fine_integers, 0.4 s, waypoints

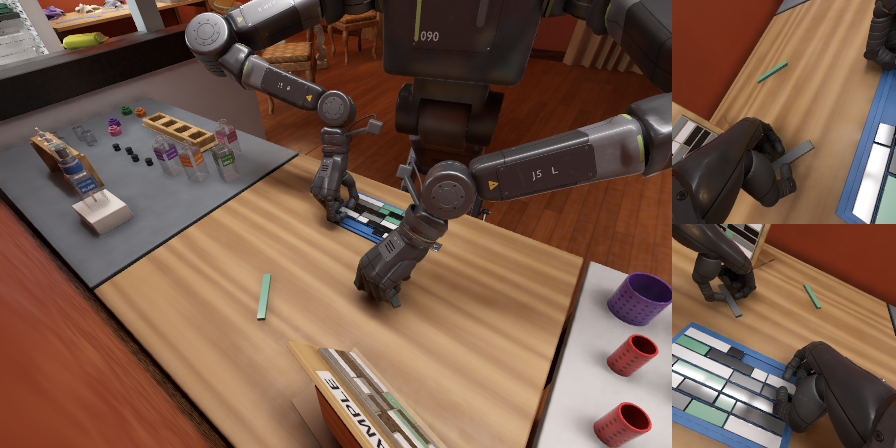R 311 -124 10, -14 31 -94, 96 -21 -21, 3, tips 17 33 107, 18 58 108, 6 45 65, -10 42 57, -21 41 52. L 458 20 1, -9 10 -99, -69 71 13, 6, tips 18 -32 106, 18 -62 108, 6 -43 74, -10 -40 66, -21 -39 59. Base. Camera 809 127 490, -64 -37 -67, -45 89 -6
31056,-12383,988,-22131,-17269,-1180,308,1748,3317,10678,1827,5776,10836,648,4475,6470,-980,4193,5731,-2148,4093,5239,45788,2039,96,11673,-28612,-1928,603,1757,-3183,10650,1806,-6233,10777,599,-4340,7420,-967,-3995,6603,-2126,-3934,5907,0,0,0

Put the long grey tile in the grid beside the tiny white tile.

31029,-12395,984,-22141,-17268,-1157,793,1746,3058,10682,1781,6234,10841,648,4430,6672,-984,4152,5918,-2131,4044,5338,45781,2039,102,11671,-28611,-1927,0,1757,-3345,10610,1851,-5663,10736,572,-4360,7376,-971,-3986,6600,-2105,-3931,5906,-8,-9,0
